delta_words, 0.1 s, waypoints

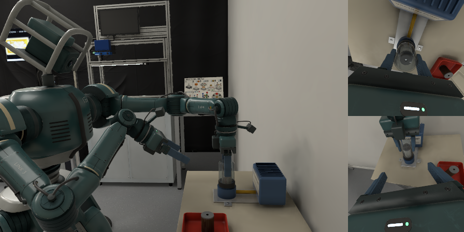R 8 288 829, 80 58 18, 22 0 -98, 110. L 159 358 853, 0 100 0, -7 0 -100, 52. Base. Camera 457, -1 20 98, 100 4 0

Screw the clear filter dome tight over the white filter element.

R right 1 down 1 L right 1 up 1 cw 53 tipleft 1 close 9 B500500500
